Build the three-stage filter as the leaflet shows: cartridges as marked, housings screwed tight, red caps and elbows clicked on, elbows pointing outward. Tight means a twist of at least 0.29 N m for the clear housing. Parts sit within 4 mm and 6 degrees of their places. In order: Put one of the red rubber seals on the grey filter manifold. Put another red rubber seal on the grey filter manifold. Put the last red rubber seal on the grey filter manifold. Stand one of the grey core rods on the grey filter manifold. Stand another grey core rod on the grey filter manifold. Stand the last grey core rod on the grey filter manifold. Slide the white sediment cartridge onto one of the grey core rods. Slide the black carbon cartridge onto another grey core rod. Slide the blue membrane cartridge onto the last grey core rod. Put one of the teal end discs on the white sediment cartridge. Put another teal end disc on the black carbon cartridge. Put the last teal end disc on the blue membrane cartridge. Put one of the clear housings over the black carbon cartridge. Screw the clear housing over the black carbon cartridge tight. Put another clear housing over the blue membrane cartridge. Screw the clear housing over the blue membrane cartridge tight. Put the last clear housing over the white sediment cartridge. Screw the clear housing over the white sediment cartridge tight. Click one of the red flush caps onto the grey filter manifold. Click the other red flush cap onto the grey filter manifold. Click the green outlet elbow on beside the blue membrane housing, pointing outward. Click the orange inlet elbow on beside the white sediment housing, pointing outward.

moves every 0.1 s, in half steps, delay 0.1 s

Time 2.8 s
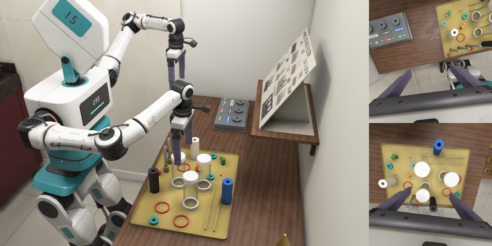C532 R496697510500600500471500404128e443651462 L487672612500600500471500404128e432614662

hold
R500494500 L500494500
R500480500e500480500 L500480500e500482500
R500464500e500464500 L500464500e500464500
R500456500e500456500 L500456500e500456500
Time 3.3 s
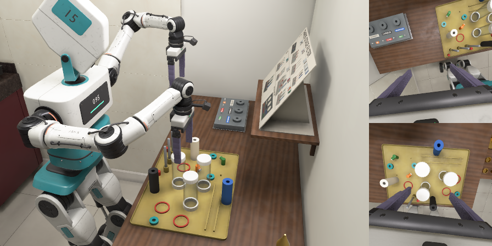C532 R496692510500600500471500404128e443646462 L487667612500600500471500404128e432610662

R500460500e500460500 L500458500e500458500
R500468500e500464500 L500468500e501462503
R500484500 L500484500
hold
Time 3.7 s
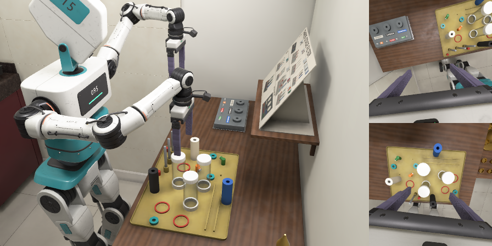C532 R496685510500600500471500404128e443640462 L487660612500600500471500404128e432603662

hold
hold
hold
hold
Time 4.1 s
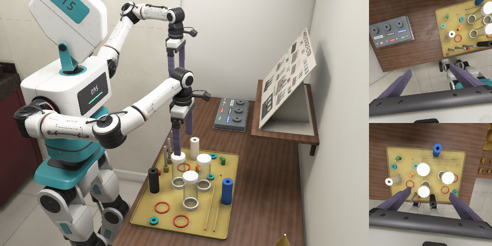C532 R496685510500600500471500404128e443639462 L487660612500600500471500404128e432603662

B500500498
B500500493
B500500487
R500500500 B500500481
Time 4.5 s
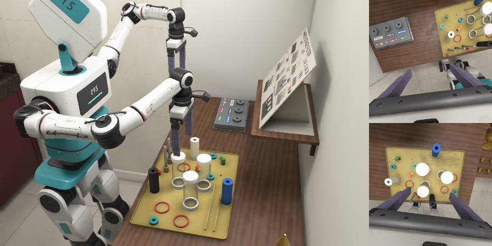C532 R496685508500600500470500405128e442639461 L488660610500600500470500405128e433603662

B500500475
L501500498 B500500469
R499500497 B500500464
B500500459
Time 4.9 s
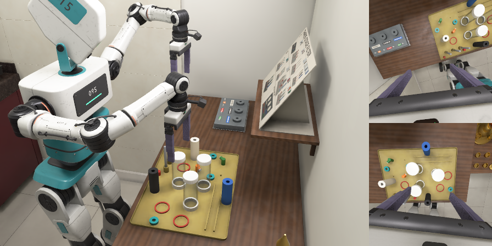C532 R492685499500600500462500408128e435639457 L493660601500600500462500408128e441602657

B500500454
B500500449
B500500444
L499500497 B500500440
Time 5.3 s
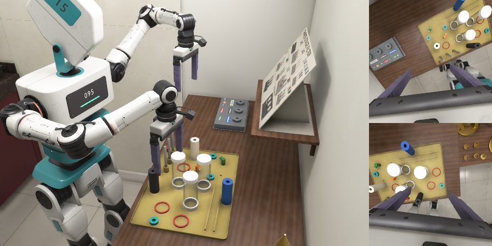C532 R481685479500600500447500415128e416639447 L500660580500600500447500415128e460602643

B500500436
B500500432
R498500499 B500500429
B500500426
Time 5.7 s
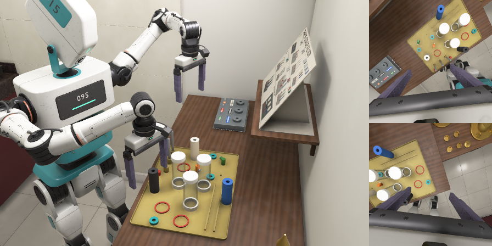C532 R466685461500600500432500427128e400639442 L503660557500600500432500426128e473602629

B500500423
B500500421
B500500420
B500500418
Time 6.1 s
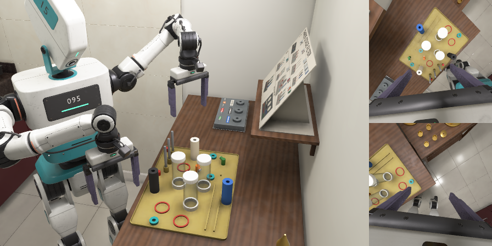C532 R442685442500600500417500445128e374639439 L501660526500600500417500445128e489602603

B500500417
B500500417
B500500417
L500500500 B500500417
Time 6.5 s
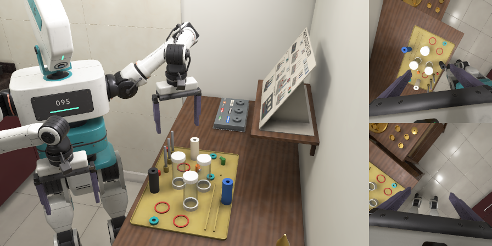C532 R408685428500600500404500471128e339639446 L488660491500600500404500471128e500602565

B500500418
B500500419
B500500420
B500500422
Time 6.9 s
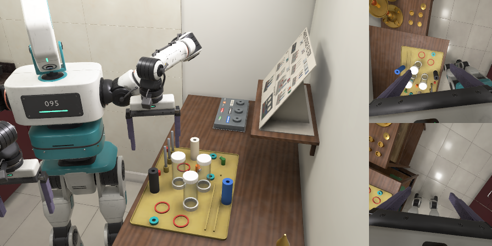C532 R377685423500600500400500496128e313639458 L470660465500600500400500496128e499602533

B500500425
B500500428
B500500431
B500500434
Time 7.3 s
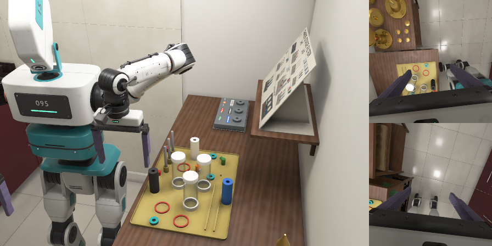C532 R351685426500600500401500516128e298639471 L451660448500600500401500516128e494602512

B500500438
B500500442
B500500447
L502500501 B500500452
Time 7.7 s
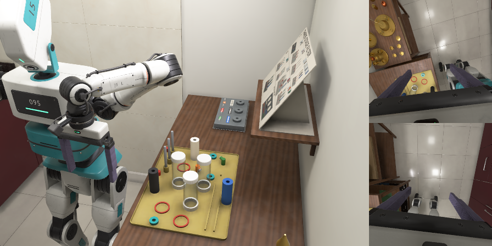C532 R328685433500600500406500534128e284639487 L430660435500600500406500534128e485602490

B500500457
R503500499 B500500461
B500500467
B500500473
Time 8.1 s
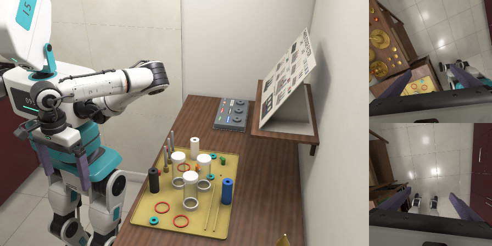C532 R314685440500600500411500546128e277639500 L415660429500600500411500546128e476602476

B500500478
B500500484
R501500498 L502500501 B500500490
hold
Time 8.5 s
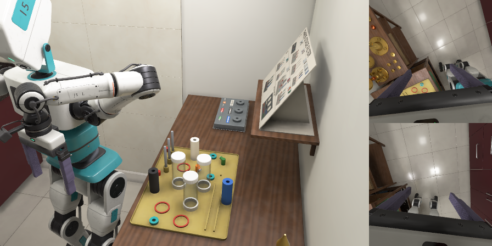C532 R307685444500600500415500552128e273639508 L407660427500600500414500552128e470602468

L503500499 B497500505
B491500516
B484500527
R505496503 B478499538
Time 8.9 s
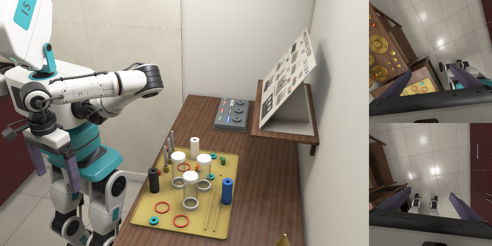C532 R313686444500600500412500548128e277639506 L415661432500600500412500548128e475603476

L503500504 B472499549
B467498558
R502500501 L504498502 B463498564
B460497569
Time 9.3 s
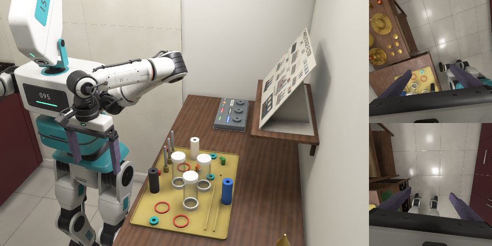C532 R335685446500600500406500535128e288639503 L438661450500600500406500535128e489603497

B458497574
L499500502 B457497576
B458497575
B459497573
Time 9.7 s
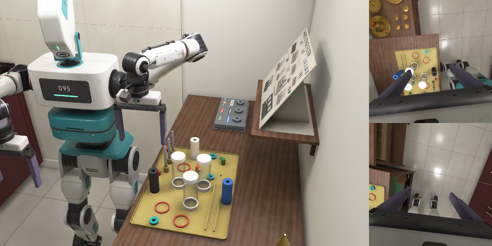C532 R368685457500600500401500512128e309639502 L467660484500600500401500512128e506603541

B461497570
B464498564
B468498557
B473499548
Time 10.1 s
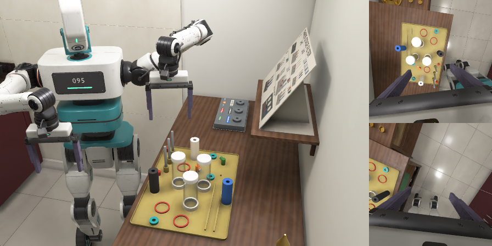C532 R398685475500600500401500489128e332639505 L488660523500600500401500489128e512603594

B478499538
L499500497 B485500527
L497500496 B492500515
R497502496 L498502495
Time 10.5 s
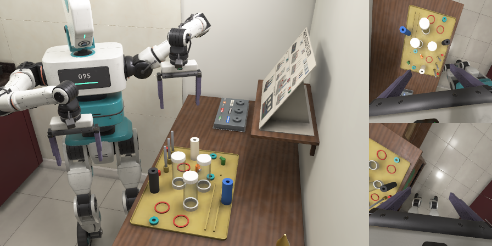C532 R407685484500600500402500481128e339639508 L493660539500600499402500481128e511603610

hold
L499500497
hold
hold
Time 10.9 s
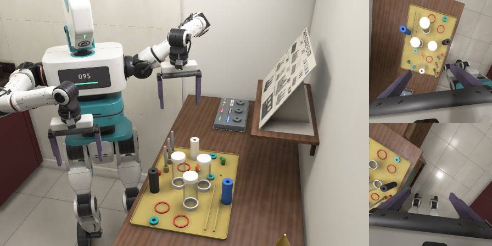C532 R407685483500600500402500481128e339639508 L493660539500600500402500481128e511602611

hold
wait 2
L505502504
L512504508500496500500
L521506516500494500500
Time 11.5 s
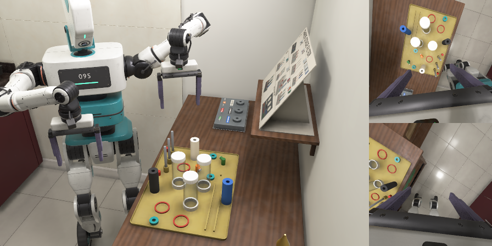C532 R407685483500600500402500481128e339639508 L493661539500600500402500481128e511603612

L529510522500492500500e509518528
L533516529497490501500e511524534
L533522533499490502500e516534536
L534528536501490503500e517542534
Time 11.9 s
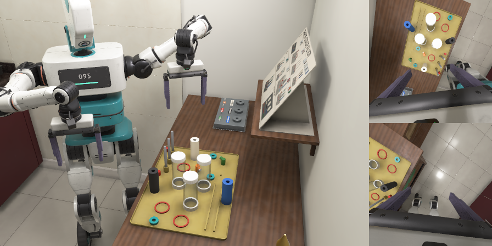C532 R407685483500600500402500481128e339639508 L500664545499600499404499473128e515610620

L530536534501490503500e518550533
L523542531501494503500e520558529
L516546527503496504500e519562520
L506550520502498505500e518564513
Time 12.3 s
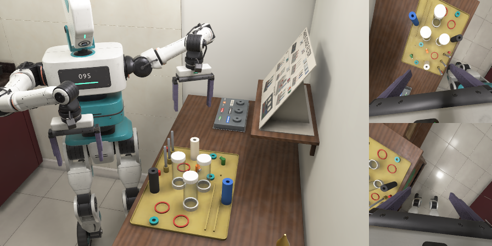C532 R407685483500600500402500481128e339639508 L505671551497600498405496468128e518619625

L497550512502502505500e518566504
L488550503503508504500e518566491
L481546498502510501500e516564481
L478540490501512498500e514558474
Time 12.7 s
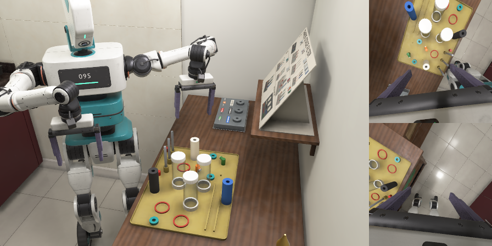C532 R407685483500600500402500481128e339639508 L505682554493600500405493470128e522634626

L474534486502514496500e512550466
L473528483502514496500e510544460
L474522479500514496500e509538462
Re497498501 L476516480498514495500e503526464
